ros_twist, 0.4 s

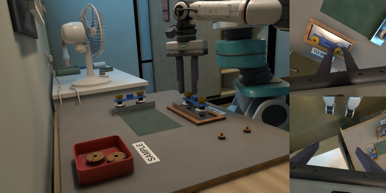R 372 8 353, 0 0 -100, 0 100 0, 128. L 287 392 87, 0 0 -100, 91 -42 0, 35. Base. Camera 295 1189 273, 17 -95 -24, -98 -16 -8

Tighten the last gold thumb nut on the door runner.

right_twist: {linear: {x: 0.000, y: 0.000, z: 0.000}, angular: {x: 0.00, y: 0.00, z: 0.00}}
right_gripper: {position: 0.128}
left_twist: {linear: {x: 0.000, y: 0.000, z: 0.000}, angular: {x: 0.00, y: 0.00, z: 1.96}}
left_gripper: {position: 0.035}
cmd_vel: {linear: {x: 0.000, y: 0.000}, angular: {z: 0.000}}
